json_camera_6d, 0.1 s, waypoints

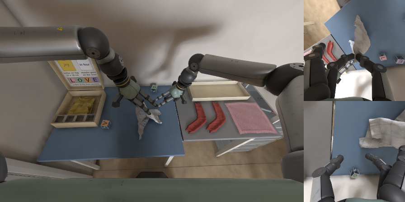R 122 1 746, -25 55 80, -90 17 -40, 56, tips 0 -38 145, 23 102 129, 0 36 147, -23 102 129. L -68 12 548, 27 57 78, -84 -26 48, 0, tips 0 12 144, 23 -78 145, 0 -6 145, -23 -89 140. Base. Head 0 52. Camera 1546, 0 -61 -79
{"right": {"position": [0.122, 0.001, 0.746], "rotation": [0.356, 0.820, -0.449, -0.900, 0.172, -0.400], "gripper": 0.056, "thumb": [0.000, -0.038, 0.145], "index": [0.023, 0.102, 0.129], "middle": [0.000, 0.036, 0.147], "ring": [-0.023, 0.102, 0.129]}, "left": {"position": [-0.068, 0.012, 0.548], "rotation": [-0.476, 0.780, -0.406, -0.838, -0.262, 0.479], "gripper": 0.000, "thumb": [0.000, 0.012, 0.144], "index": [0.023, -0.078, 0.145], "middle": [0.000, -0.006, 0.145], "ring": [-0.023, -0.089, 0.140]}, "base": [0.000, 0.000, 0.000], "head": [0.000, 0.909]}

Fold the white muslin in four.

{"right": {"position": [0.132, 0.001, 0.741], "rotation": [0.461, 0.803, -0.378, -0.833, 0.245, -0.496], "gripper": 0.058, "thumb": [0.000, -0.038, 0.145], "index": [0.023, 0.102, 0.129], "middle": [0.000, 0.036, 0.147], "ring": [-0.023, 0.103, 0.129]}, "left": {"position": [-0.062, -0.016, 0.537], "rotation": [-0.465, 0.791, -0.397, -0.835, -0.244, 0.492], "gripper": 0.000, "thumb": [0.000, 0.004, 0.140], "index": [0.023, -0.077, 0.145], "middle": [0.000, 0.006, 0.138], "ring": [-0.023, -0.089, 0.140]}, "base": [0.000, 0.000, 0.000], "head": [0.000, 0.920]}
